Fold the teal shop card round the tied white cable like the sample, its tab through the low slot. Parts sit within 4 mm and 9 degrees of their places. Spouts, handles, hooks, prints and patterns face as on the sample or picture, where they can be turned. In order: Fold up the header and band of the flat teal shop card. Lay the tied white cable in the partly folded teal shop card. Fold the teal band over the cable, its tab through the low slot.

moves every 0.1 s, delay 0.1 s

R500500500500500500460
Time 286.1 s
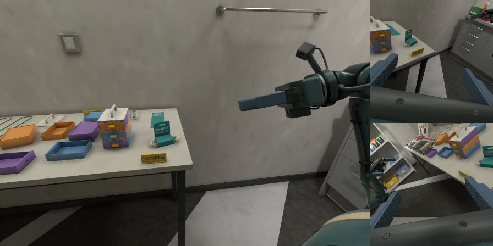C526 R528534337406529518527531591110e601585301 L427543299562524575577500436110e389595222 E471526

R495503497499499500460
R488509493497499500460
R477517488495498499460
R468523483493497499460
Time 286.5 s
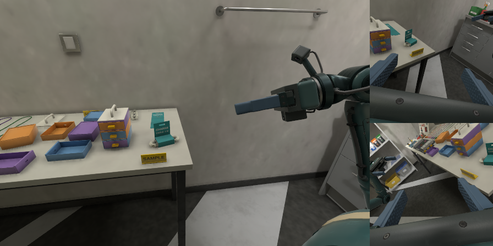C526 R524538334406530515526534590079e601587300 L427543299562524575577500436110e389595222 E471526

R462527479491496499460
R460529477490495499466
R460529477491495498500
R460529478491496498500
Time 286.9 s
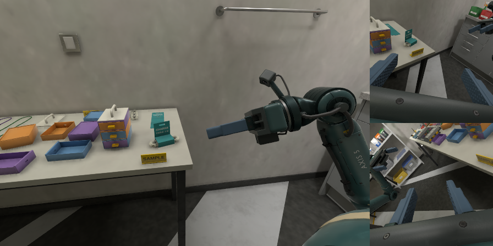C526 R507550325406534505521545587043e600589299 L427543299562524575577500436110e389595222 E471526

R460528478491496499500
R459528478491496499500
R459528478491496499500
R460529478491496498500e483506514
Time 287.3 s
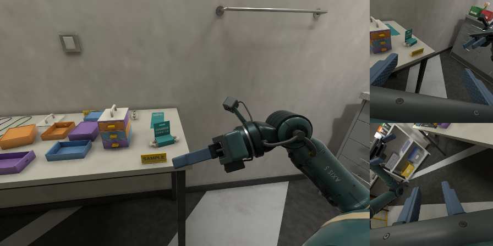C526 R491561315407535495517556581036e598589301 L427543299562524575577500436110e389595222 E471526

R460529478490496498500
R460528478490496499500
R460528478491496499500
R460529478491496499500
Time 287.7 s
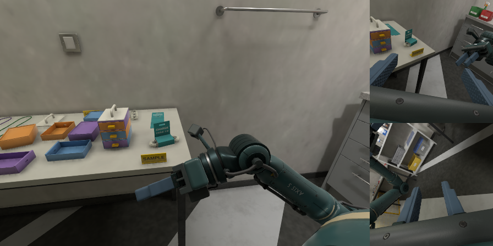C526 R474573305408536484513567573036e586596306 L427543299562524575577500436110e389595222 E471526

R462527480492496498500
R467523483493496498500
R475518487494497499500
R483513491496499500500
